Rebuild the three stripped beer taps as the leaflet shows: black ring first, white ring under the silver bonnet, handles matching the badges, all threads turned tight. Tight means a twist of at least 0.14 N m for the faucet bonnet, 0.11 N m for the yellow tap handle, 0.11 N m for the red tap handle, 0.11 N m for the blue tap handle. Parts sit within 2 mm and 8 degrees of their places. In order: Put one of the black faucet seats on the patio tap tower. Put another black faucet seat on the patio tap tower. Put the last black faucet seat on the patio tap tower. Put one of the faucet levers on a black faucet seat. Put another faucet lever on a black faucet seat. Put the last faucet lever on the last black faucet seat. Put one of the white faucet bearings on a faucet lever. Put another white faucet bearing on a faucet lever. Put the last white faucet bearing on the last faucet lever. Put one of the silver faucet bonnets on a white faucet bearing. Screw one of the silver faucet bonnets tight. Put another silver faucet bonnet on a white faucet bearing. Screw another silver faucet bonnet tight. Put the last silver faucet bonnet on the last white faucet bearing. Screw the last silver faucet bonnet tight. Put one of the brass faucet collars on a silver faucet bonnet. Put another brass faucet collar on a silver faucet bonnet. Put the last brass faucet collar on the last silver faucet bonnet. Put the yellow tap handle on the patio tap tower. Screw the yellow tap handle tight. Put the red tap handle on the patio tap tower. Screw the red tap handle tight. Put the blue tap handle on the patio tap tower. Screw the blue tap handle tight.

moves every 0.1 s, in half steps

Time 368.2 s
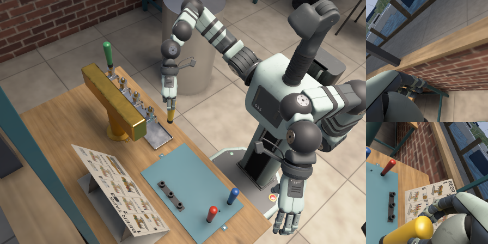C555 R503720430503600498496499400025t513520604i520559606m505558605r492536547e523679517 L569675312500600500509500600080t513510603i518411604m503411605r489410602e623642376

R444452573
R443454572500502500500
R441456571e507494503
R437462570502502501500
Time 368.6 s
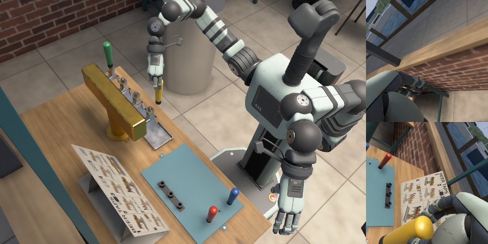C555 R490710447503600497495497400025t513520604i520559606m505558605r492536547e526679521 L569675312500600500509500600080t513510603i518411604m503411605r489410602e623642376

R434468568504504502500
R429474568
R427482567501502503500e508454466
R424490565502502501500e506448452
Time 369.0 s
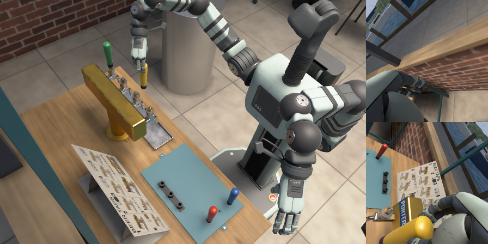C555 R474706462502600498493498400025t513520604i520559606m505558605r492536547e527672517 L569675312500600500509500600080t513510603i518411604m503411605r489410602e623642376

R420494564502504501500e496452436
R417502560e479472423
R423506554501502503500e464500423
R433508545
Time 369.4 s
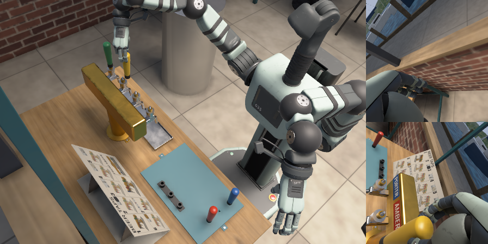C555 R456707475501600499491499400025t513520604i520559606m505558605r492536547e524666502 L569676312500600500509500600080t513510603i518411604m503411605r489410602e623642376

R453508533
R474506521
R493500510
R503498504
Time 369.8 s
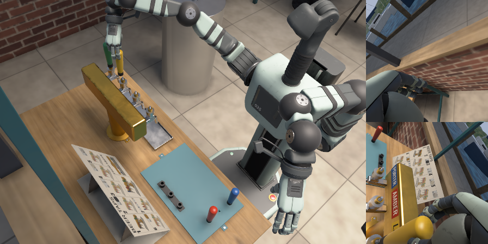C555 R451709480501600499491499400025t513520604i520559606m505558605r492536547e518670496 L569675312500600500509500600080t513510603i518411604m503411605r489410602e624642376

hold
hold
hold
R503498499
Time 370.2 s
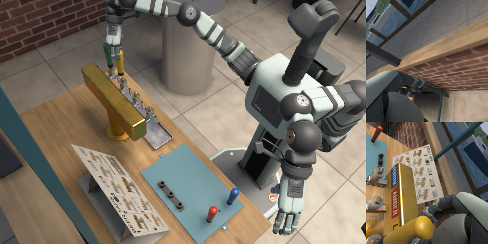C555 R451709479501600499491499400025t513520604i520559606m505558605r492536547e518671496 L569675312500600500509500600080t513510603i518411604m503411605r489410602e623642376

R505500498
R508508497
R508514497
R508518497
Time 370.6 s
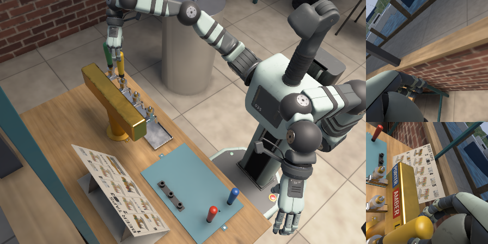C555 R451711479501600499491499400025t513520604i520559606m505558605r492536547e519671498 L569675312500600500509500600080t513510603i518411604m503411605r489410602e623642376

R507516499
R504514500
R503512499t500510498i500493498m500496499
R500510500
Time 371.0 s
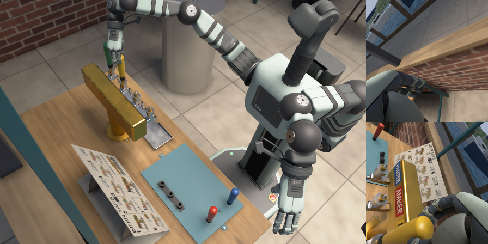C555 R451715479501600499491499400025t513520605i520559605m505558605r492536547e519672500 L569675312500600500509500600080t513510603i518411604m503411605r489410602e623642376

R498506499
hold
hold
hold
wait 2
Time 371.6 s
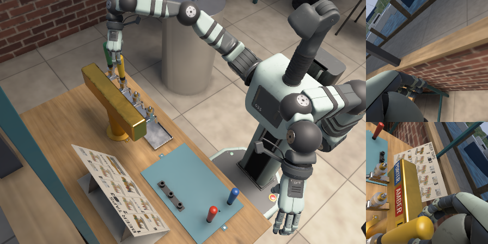C555 R451715479501600499491499400025t512520604i521558605m505558605r492536547e518672499 L569675312500600500509500600080t513510603i518411604m503411605r489410602e623642376

Rt502510498
R502502501500504500500
R502502501500530500500
R503502504500560500500
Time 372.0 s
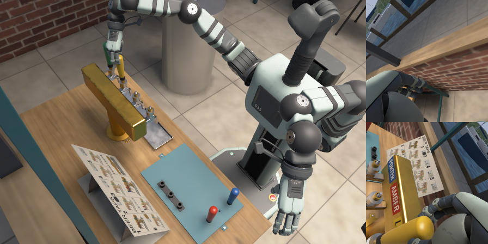C555 R450715478501600499476499403025t512520605i521558605m505558605r492536547e519672502 L569676311500600500509500600080t513510603i518411604m503411605r489410602e623642376

R505502507501576498500
R505500507501584498500e532532589
R503500504500590500500
R503500499502600501500
